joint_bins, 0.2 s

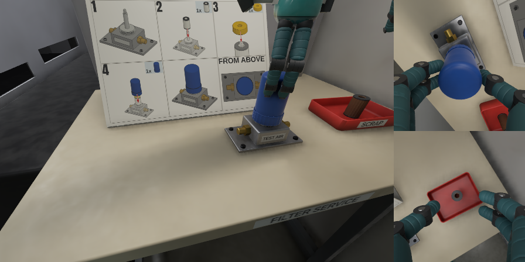R joints 67 77 -41 98 -107 87 -40, 552 -394 202, 38 -11 -92, -28 -96 1, 52, tips 0 -35 145, 12 34 147, -12 34 146. L joints 102 5 -70 51 86 -91 -131, 486 -138 118, -1 0 -100, 95 -30 -1, 43, tips 0 32 145, 12 -28 146, -12 -28 147. Torso joints 473. Base. Head 0 35. Camera 195 0 221, 82 0 -58, 0 -100 0

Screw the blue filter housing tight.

128 128 128 128 128 128 128 105 128 128 128 128 128 128 128 128 128 128 128 128 128 128 128 113 56 128 128 128 128 128 128 128 128 128 128 128 128 128 128 128
